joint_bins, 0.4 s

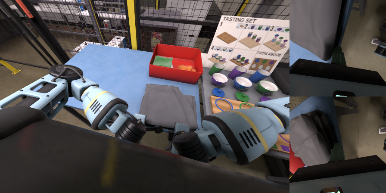R joints 114 21 -120 139 -138 87 36, 343 -92 20, 45 0 -89, -89 -1 -45, 0. L joints 100 24 -107 138 39 -97 26, 341 76 19, 44 -1 -90, -90 0 -44, 0. Torso joints 408. Base. Head 14 54. Camera 183 18 504, 56 14 -81, 25 -97 0

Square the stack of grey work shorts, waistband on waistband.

130 130 129 123 130 123 122 0 130 131 130 122 130 134 121 0 128 128 128 128 128 128
